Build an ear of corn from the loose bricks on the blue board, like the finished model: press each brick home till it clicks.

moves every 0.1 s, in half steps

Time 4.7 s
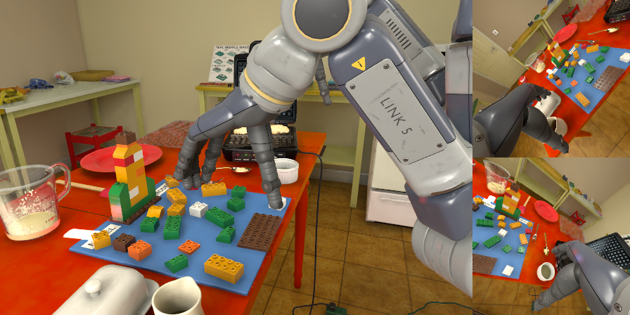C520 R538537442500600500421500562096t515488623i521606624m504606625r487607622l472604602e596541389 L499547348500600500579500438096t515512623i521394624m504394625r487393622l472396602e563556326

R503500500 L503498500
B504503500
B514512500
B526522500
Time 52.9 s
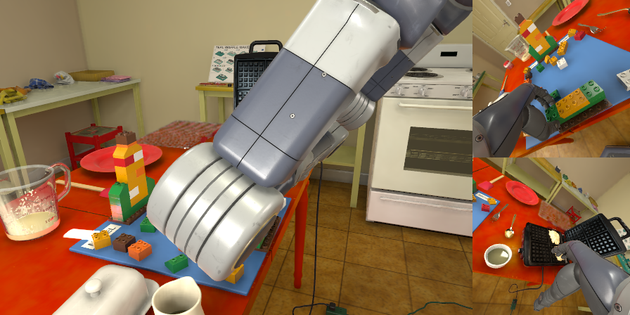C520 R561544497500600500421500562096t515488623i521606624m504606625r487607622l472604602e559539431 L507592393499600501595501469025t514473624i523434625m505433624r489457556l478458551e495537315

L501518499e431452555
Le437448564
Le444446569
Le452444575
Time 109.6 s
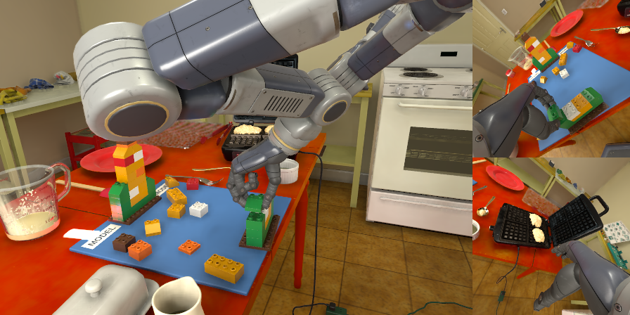C520 R590544526500600500422500562096t515488623i521606624m504606625r487607622l472604602e568529464 L509577394500600500593500464025t515472624i523432625m507433625r490458556l478458551e473512336

L503510500500478500500e509520522
L500506500500488500500
L501502499500494500500
L501500499
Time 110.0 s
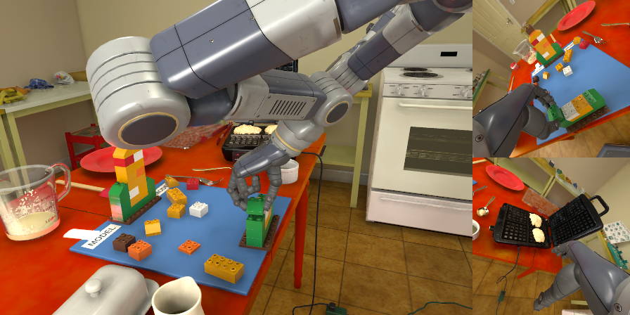C520 R589544526500600500422500562096t515488623i521606624m504606625r487607622l472604602e568529464 L509579394501600500596499473025t515472624i523432625m507433625r490458556l478458551e475516339

hold
hold
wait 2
L500504497501502501500
L499510496501504501500
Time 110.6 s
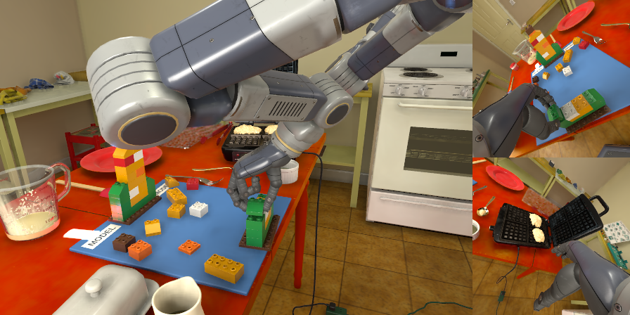C520 R590544526500600500422500562096t515488623i521606624m504606625r487607622l472604602e568529464 L508579394500600500596500472025t515472624i523432625m507433625r490458556l478458551e475516339

L499512496
L502512496
L503512497
L501514499
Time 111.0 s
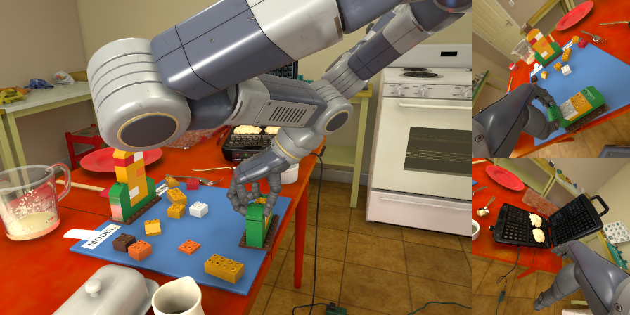C520 R590544526500600500422500562096t515488623i521606624m504606625r487607622l472604602e568529464 L508582394500600500596500471025t515472624i523432625m507433625r490458556l478458551e475516338

L501518499
L503520497
L502520496
L502520496
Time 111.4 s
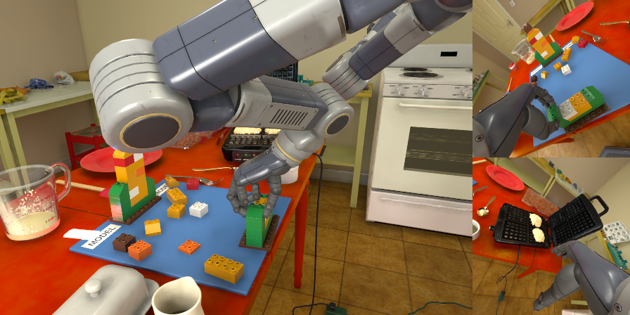C520 R590544526500600500422500562096t515488623i521606624m504606625r487607622l472604602e568529464 L508582394499600501596501471025t514472624i523433625m507433625r490458556l478458551e475516338

hold
hold
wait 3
Le513524482
Le525542463
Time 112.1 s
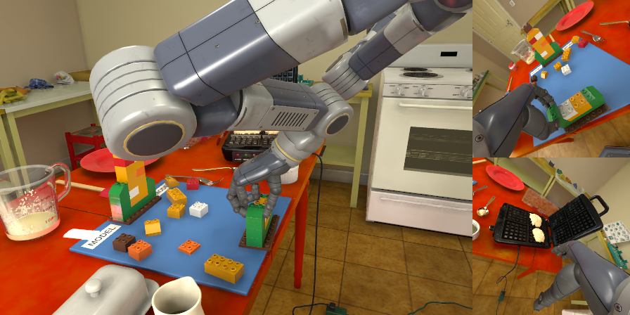C520 R590544526500600500422500562096t515488623i521606624m504606625r487607622l472604602e568529464 L508582394499600501596501471025t514473624i523433625m507433625r490458556l478458551e476518337

Le533550456
Le536550456
hold
Le512514489
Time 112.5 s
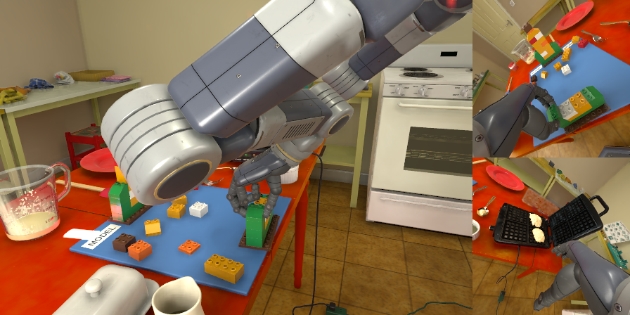C520 R590544526500600500422500562096t515488623i521606624m504606625r487607622l472604602e568529464 L508582394499600501596501471025t514473624i523433625m507433625r490458556l478458551e481526329

hold
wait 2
Lt506459481i498520493m499520491
L502510496t502479494i499510498m499510497
L501502499t500501500i499500500m500501500
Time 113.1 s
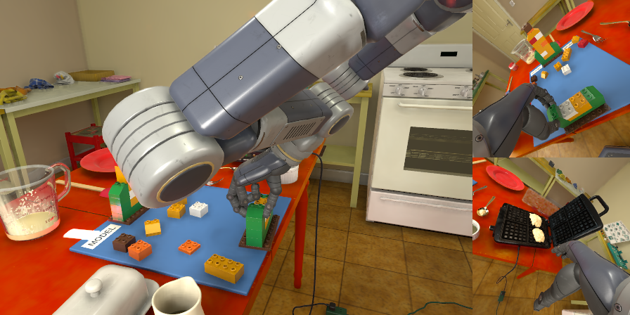C520 R590544526500600500422500562096t515488623i521606624m504606625r487607622l472604602e568529464 L508582394500600501596501471026t515473624i523432625m507432625r490458556l478458551e482527328

L501500499t500502500i500499500m500499500
L503498497t500502500i500497500m500498500
L503496497t500502500i500496500m500496500
L503492497t500509500i500492500m500492500r500501502l500501502
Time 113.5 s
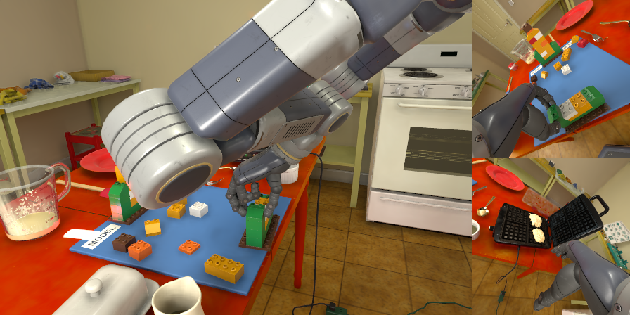C520 R589544526500600500422500562096t515488623i521606624m504606625r487607622l472604602e568529464 L508582394500600500596500471032t514476624i523429625m507430625r490458556l478458551e482527328

L501478499t500507500r501503503l500501503
L494464503i501498500m500497500r500501506l501502506
L472460526500492500500r500501504l500501504
L449468550500484500500t501500500i500501500l500500503e502504531
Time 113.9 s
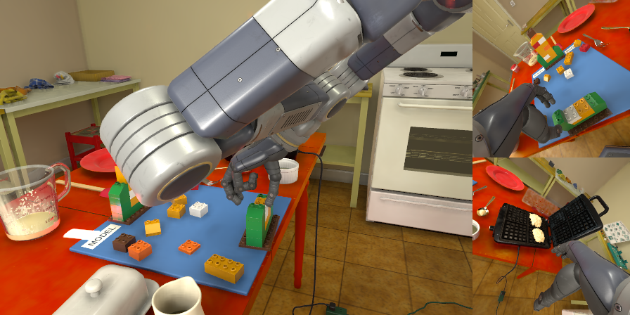C520 R590544526500600500422500562096t515488623i521606624m504606625r487607622l472604602e568529464 L507576395500600500596500471044t514483624i524424625m507424625r490460561l478460556e482527329

L431492570500472500500r500500502l500500502e504508548
L421516579500464500500r500500502e509514560
L418528582500460500500r500500502e513512570
L418530582501458501500r500500502l501500501e511504580
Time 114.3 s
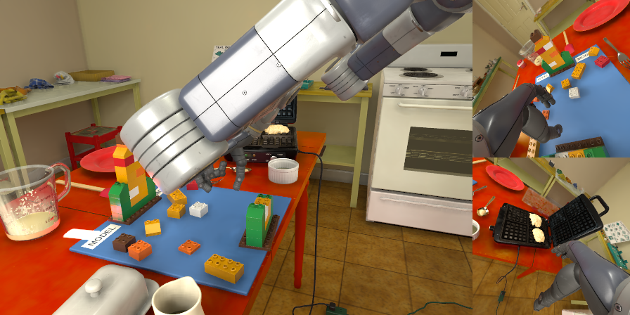C520 R589544526500600500422500562096t515488623i521606624m504606625r487607622l472604602e568529464 L489577413500600499600500498044t515483624i523424625m507424625r490460564l478460558e483529342

L419530583501456501500r500500502e512494587
L419530580501458501500e515486593
L422526578501460501500l500501501e516478594
L427526571503462503500e522474594
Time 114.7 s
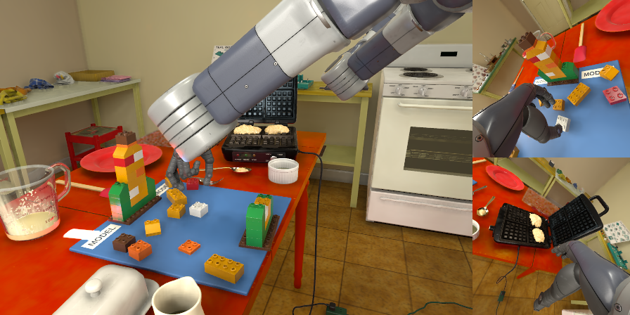C520 R589544526500600500422500562096t515488623i521606624m504606625r487607622l472604602e568529464 L471583431501600499596500529044t515483624i523424625m507424625r490460566l479461559e486526362

L438524560503468503500e528472586
L451522548501474501500
L468522530501482501500
L483522513503488503500
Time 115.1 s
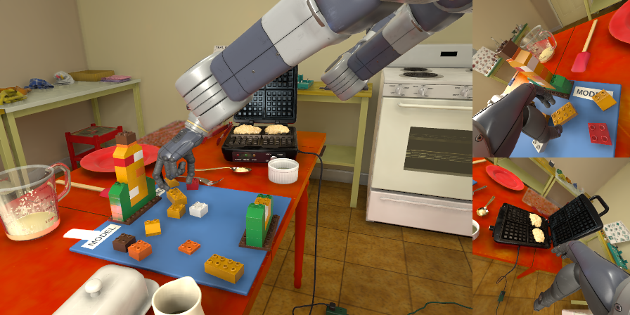C520 R590544526500600500422500562096t515488623i521606624m504606625r487607622l472604602e568529464 L461589442501600499588500547044t515483624i523424625m507424625r490460566l478461560e493521379

L491516503503492503500
L497506500
L499500499
hold
hold
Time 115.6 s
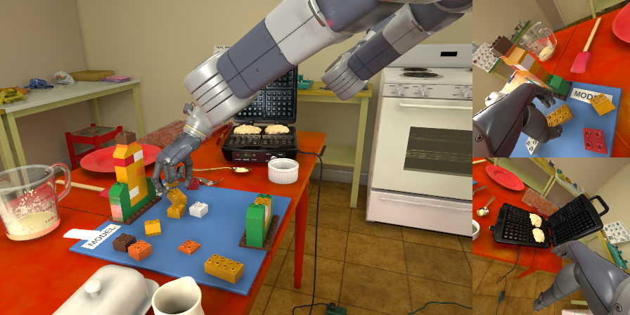C520 R590544526500600500422500562096t515488623i521606624m504606625r487607622l472604602e568529464 L460591443500600500586500551044t515483624i523424625m507424625r490460566l478461560e495521381

hold
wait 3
L500500494
hold
hold
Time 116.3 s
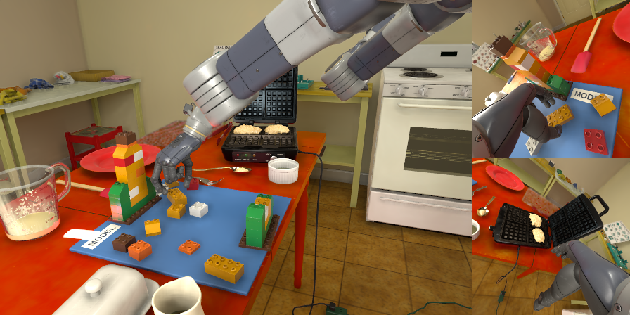C520 R590544526500600500422500562096t515488623i521606624m504606625r487607622l472604602e568529464 L459591442500600500586500550044t515483624i523424625m507424625r490460566l478461560e495521380

hold
L502512496
L503526497
L503528497
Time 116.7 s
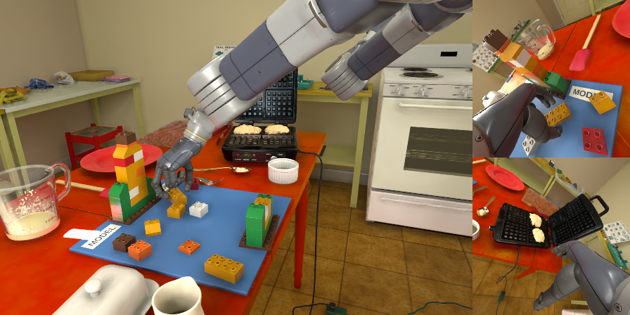C520 R590544526500600500422500562096t515488623i521606624m504606625r487607622l472604602e568529464 L460594442500600500586500550044t515483624i523424625m507424625r490460566l478461560e496522381

L502522496
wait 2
L500498497
hold
Lt500496500i500504500m500504500
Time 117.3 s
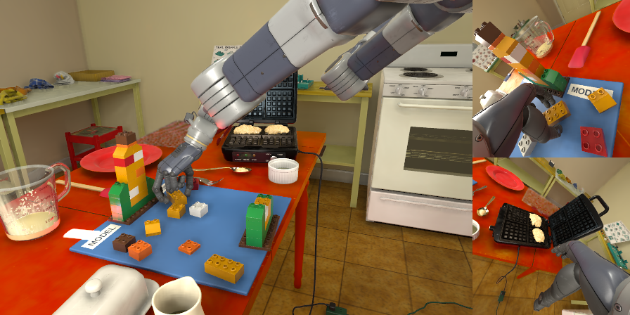C520 R590544526500600500422500562096t515488623i521606624m504606625r487607622l472604602e568529464 L460597442500600500586500550044t515483624i523424625m507424625r490460566l478461560e497522382

Lt500495500m500505500
L500498497i500504500
Lt500496500i500504500m500505500
Lt500496500i500504500m500505500
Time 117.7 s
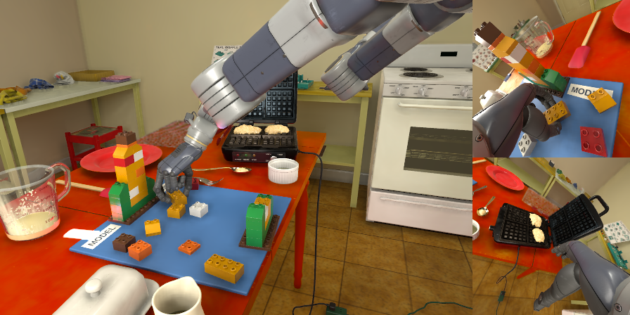C520 R590544526500600500422500562096t515488623i521606624m504606625r487607622l472604602e568529464 L460597442500600500586500550034t515478624i523429625m507430625r490460566l478461560e497522382

Lt500496500i500504500m500505500
Lt500499500i500504500m500502500
Lt500501500i500502500m500499500
Lt501484496i499506498m499507497r500500499l501499499
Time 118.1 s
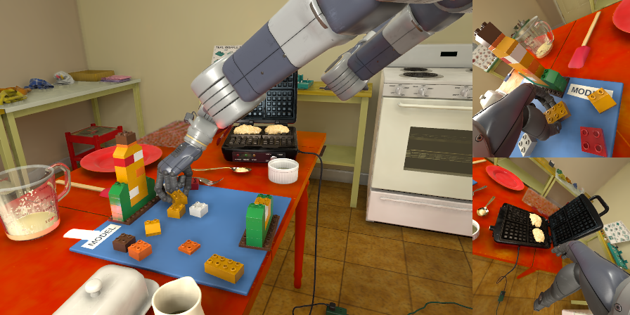C520 R590544526500600500422500562096t515488623i521606624m504606625r487607622l472604602e568529464 L460597442500600500586500550030t515478625i523433625m507432625r490460566l478461560e497522382

Lt503467489i498513496m499515494r500500497l501500497
L500496497t505457480i498520493m499521491l501500497
L500482497t505459481r500500497
L503464494t504459481i498522492m499522490r500500497l501500497
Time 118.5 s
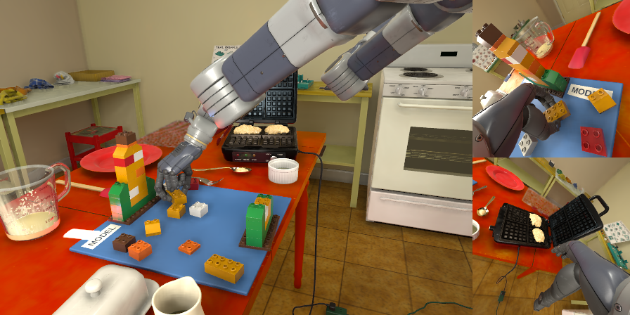C520 R590544526500600500422500562096t515488623i521606624m504606625r487607622l472604602e568529464 L460596442500600500586500550025t516473624i524433625m507433625r490460563l479461557e497522382

L522446482500506500500
L542436466500512500500r500500497l500500498e460506445
L561448451500520500500t506459480m496522490r500499497l500500498e463516431
L576466441499530499500e475528425
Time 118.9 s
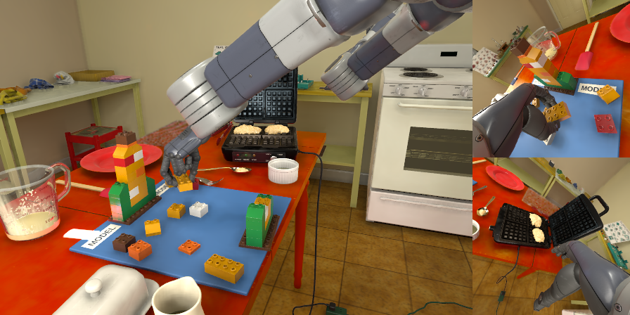C520 R590544526500600500422500562096t515488623i521606624m504606625r487607622l472604602e568529464 L468584437499600501590500543025t514474624i525435625m509433625r490460559l479461554e489524370

L587478435499538499500t507458480i496520493r500499498l500499498e483532423
L593478433500540500500e489526426
L595478431499542499500e493520433
L595478431499544499500t507459480r499499499l500499499e494514440
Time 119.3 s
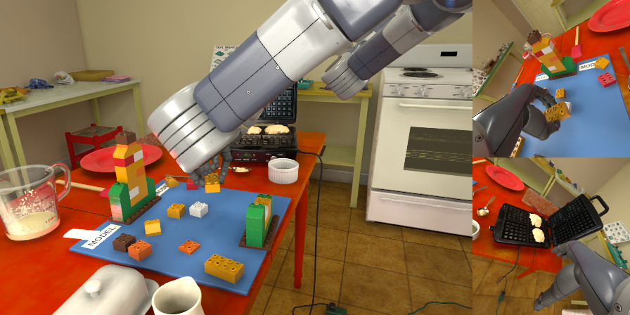C520 R590544526500600500422500562096t515488623i521606624m504606625r487607622l472604602e568529464 L485580425499600501598500519025t515474624i525434625m509433625r490459557l479460552e486530354

L590480436499542499500e495508450
L584482438497540500500e494502462
L574488445497534500500t507459480i496521492r500498499l500499499e495500472
L561494454499528499500e497500479
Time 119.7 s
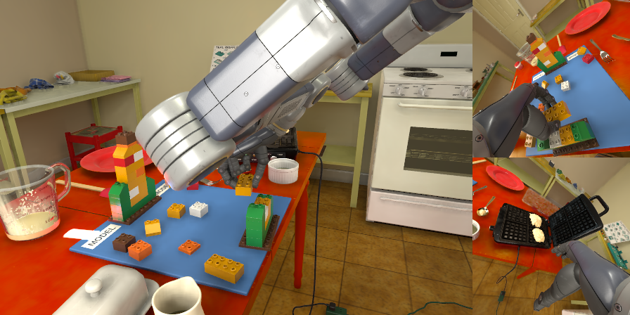C520 R590544526500600500422500562096t515488623i521606624m504606625r487607622l472604602e568529464 L505575410499600500599501485025t516473624i525434625m508433625r490458556l478459551e485531345

L542506469499522499500e496498484
L525518483500514500500e498498489
L512518492500508500500
L503510497499504499500
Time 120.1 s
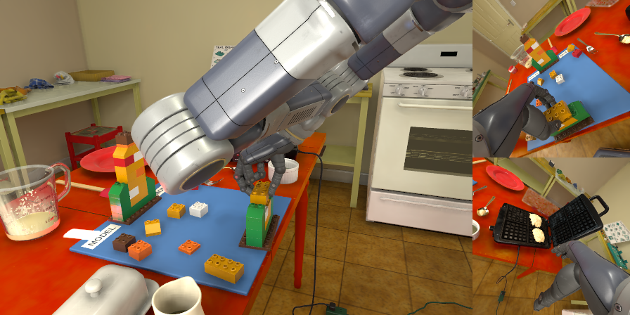C520 R590544526500600500422500562096t515488623i521606624m504606625r487607622l472604602e568529464 L512577406500600500596500473025t517474624i525434625m508433625r490457556l478458550e485530342

L500504497
hold
hold
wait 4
L500500500
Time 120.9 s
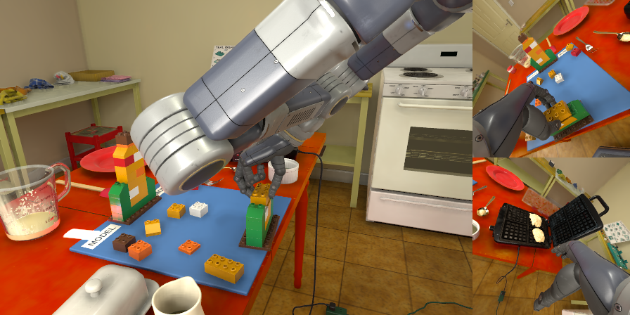C520 R590544526500600500422500562096t515488623i521606624m504606625r487607622l472604602e568529464 L512578406500600500596500473025t517474624i525434625m508433625r490457556l478458550e484530342

hold
hold
L499504493
L496508487
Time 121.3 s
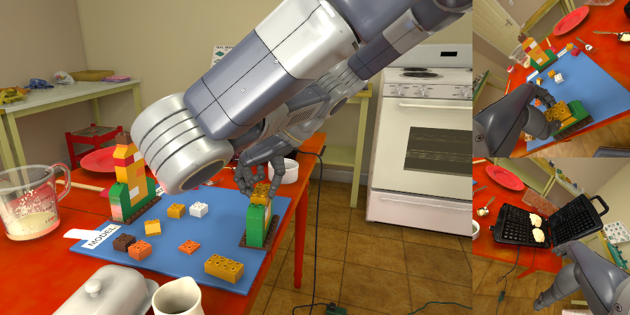C520 R590544526500600500422500562096t515488623i521606624m504606625r487607622l472604602e568529464 L511579406500600499596500473025t517474624i525434625m508433625r490457556l478458550e484530341

L498510489
L499510496
L501514499
L501518499
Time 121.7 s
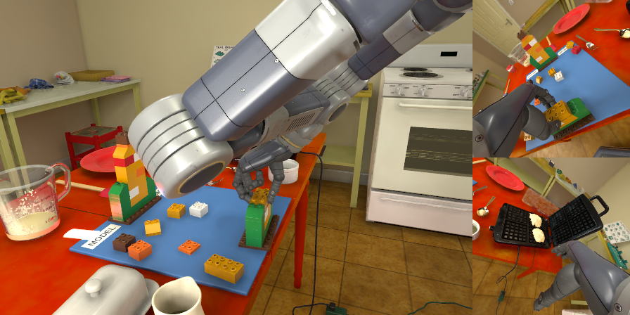C520 R590544526500600500422500562096t515488623i521606624m504606625r487607622l472604602e568529464 L511581405500600500596500473025t517474624i525434625m508434625r490457556l478458550e484531340

L503526497
L503530497
L503530497t504458480i496520493
hold
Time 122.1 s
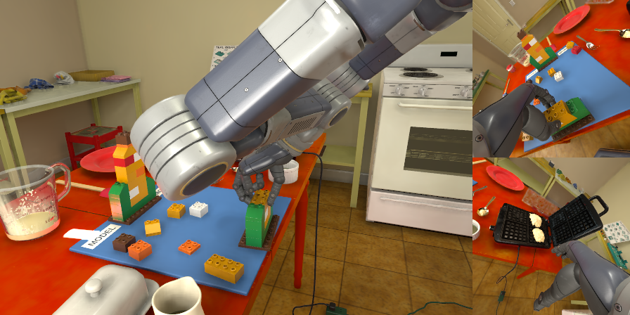C520 R590544525500600500422499562096t515488623i521606624m504606625r487607622l472604602e568529464 L511582405499600501596501473025t516474624i524434625m508434624r490457556l478458550e485531339

hold
hold
hold
Le519522485
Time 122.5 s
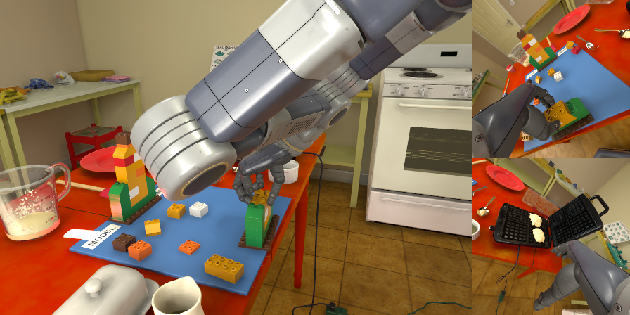C520 R590544526500600500422500562096t515488623i521606624m504606625r487607622l472604602e568529464 L511582405500600501596501473025t516474624i524434625m508434624r490457556l478458550e485531339

Le538542467
L503528494e551550461
Le554548461
L503530494e557544464
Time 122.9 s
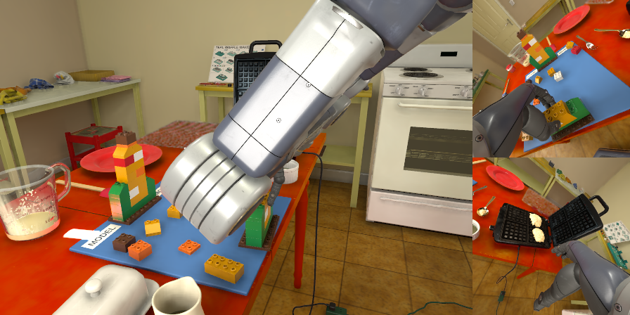C520 R590544526500600500422500562096t515488623i521606624m504606625r487607622l472604602e568529464 L511582405500600501596501473025t516474624i524434625m508434624r490457556l478458550e494540332

Le559540467
Le563538468
Le563534471
Le562530475
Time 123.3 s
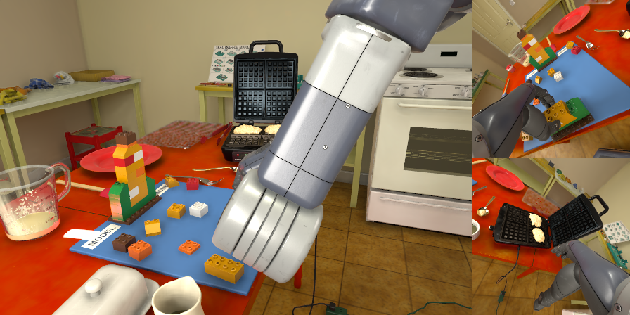C520 R590544526500600500422500562096t515488623i521606624m504606625r487607622l472604602e568529464 L511582405500600502596501473025t516474624i524434625m508434624r490457556l478458550e507548326

L503530494e560524480
Le557520482
Le553516484
Lt504460482i497519493m497519492e547512486
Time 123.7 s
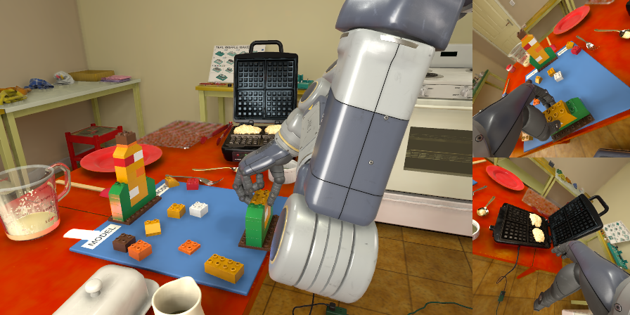C520 R590544526500600500422500562096t515488623i521606624m504606625r487607622l472604602e568529464 L511582405499600502596501473025t516474624i524434625m508434624r490457556l478458550e520553323

L503522494t502479494i499509497m498510497e534508493
L502508496t500501500i501500500m501500500e520506501
L500502494t500502500i500499500m501499500e508504503
L502500496t500503500i500498500m501498500
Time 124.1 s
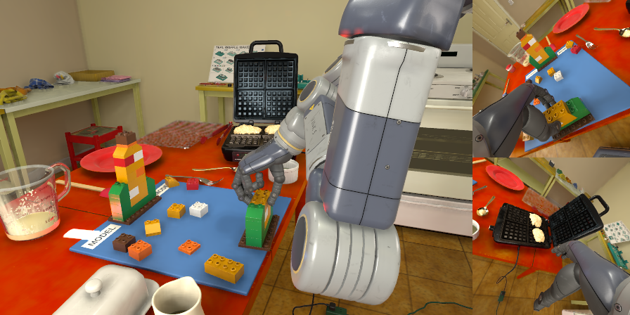C520 R589544526500600500422500562096t515488623i521606624m504606625r487607622l472604602e568529464 L511581405500600500596500473029t516476624i524432625m508432624r490457556l478458550e526554323

L502496496t500503500i500497500m501497500
L502494496t500509500i500491500m500492500r500502502l500501502
L502488496t500507500m499492500r500501504l500501503
L501478499t499504501i500496501m498496501r500503504l501502506
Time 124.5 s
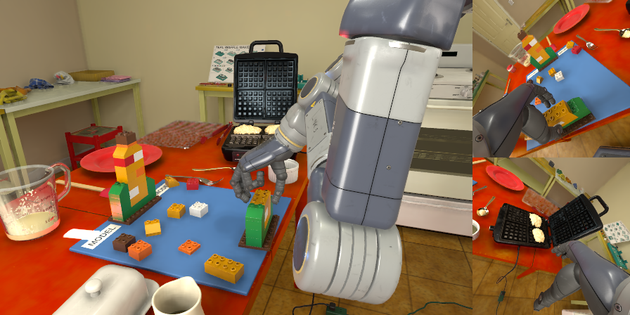C520 R590544526500600500422500562096t515488623i521606624m504606625r487607622l472604602e568529464 L511580404500600500596500473044t516483624i524424625m508425624r490458558l478459552e527555323

L490466504500506500500t499500501r500501505l501501503
L473456512500516500500r500500504
L454470518500532500500t500499500r500500504l500500502
L438500525500550500500r500500502e492496486
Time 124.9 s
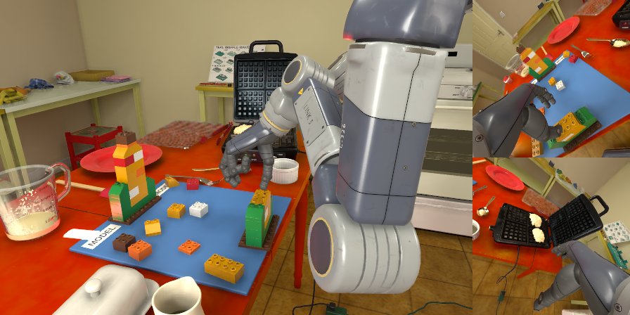C520 R590544526500600500422500562096t515488623i521606624m504606625r487607622l472604602e568529464 L504573408500600499590500456044t515483625i524424626m506424625r490460564l478460557e532556326

L427520527501562499500r500500502e471490475
L424528527501568499500r500500502l500500502e461488479
L425528528503572500500e441484484
L427528530503572500500e406468481
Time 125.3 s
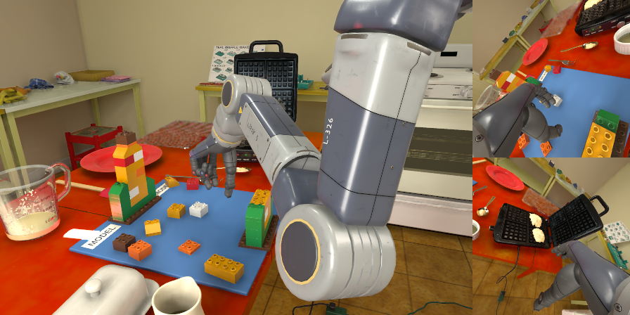C520 R589544526500600500422500562096t515488623i521606624m504606625r487607622l472604602e568529464 L490578413501600499562499422044t515483625i524424626m506424625r490460566l478460559e524554322

L425526531503570500500l501500501e378450483
L424524530503570500500e374438494
L427524527503568500500
L431522526503564500500
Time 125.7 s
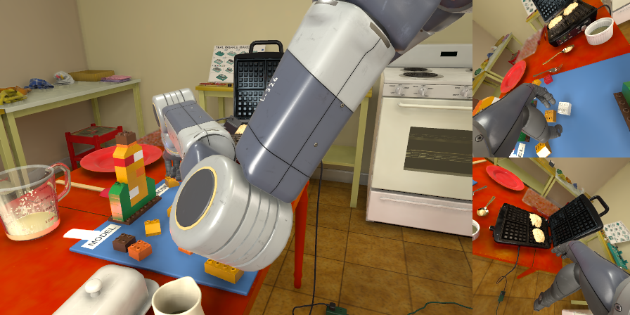C520 R589544526500600500422500562096t515488623i521606624m504606625r487607622l472604602e568529464 L472585421500600499508499400044t515483625i524424626m506424625r490460566l479460560e498542321

L442522523503556500500
L454522518503546500500
L468522513503536500500
L483520505501526501500
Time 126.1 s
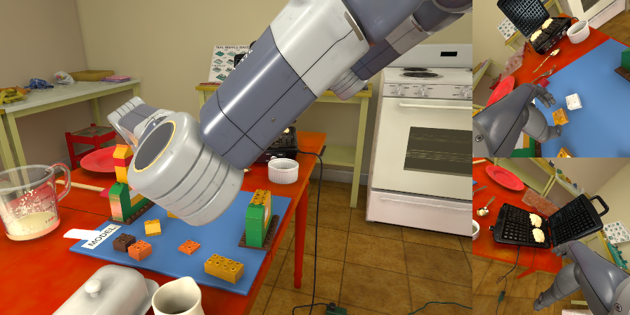C520 R589544526500600500422500562096t515488623i521606624m504606625r487607622l472604602e568529464 L463589425500600500479500402044t515483625i524424626m506424625r490460566l479460560e487533330

L494514500501516501500
L499508499500508500500
hold
hold
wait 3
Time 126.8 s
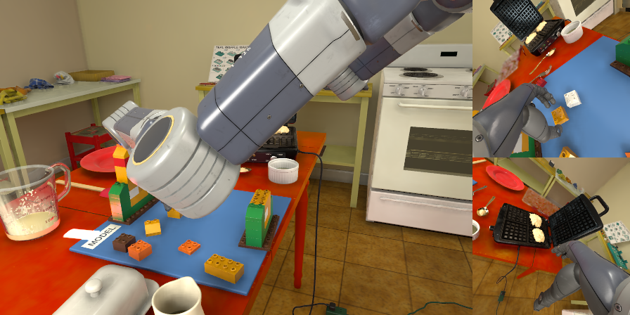C520 R589544526500600500422500562096t515488623i521606624m504606625r487607622l472604602e568529464 L462591425500600500471500404044t515483625i524424626m506424625r490460566l479460560e486533333

L501514499
L504526499
L504528499
L501522499
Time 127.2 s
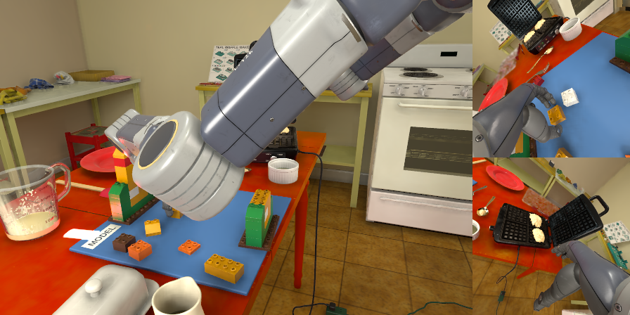C520 R589544526500600500422500562096t515488623i521606624m504606625r487607622l472604602e568529464 L463596425500600500471500404044t515483625i524424626m506424625r490460566l479460560e488534333

L501512499
L501502499
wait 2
Lt500495500i500506500m500505500
hold
